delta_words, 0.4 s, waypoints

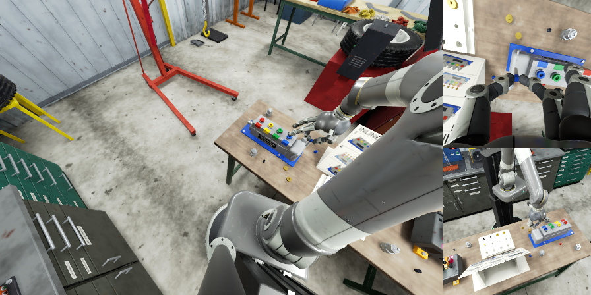R 431 591 376, -5 100 4, -84 -7 53, 6, tips 0 -16 175, 30 100 175, 0 13 177, -30 96 176. Base. Camera 820, 0 87 49, 100 0 0

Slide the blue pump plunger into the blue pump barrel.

R left 48 down 2 away 62 tipaway 0 close 6t500508497i500500500m500488494r500500500 B500500500
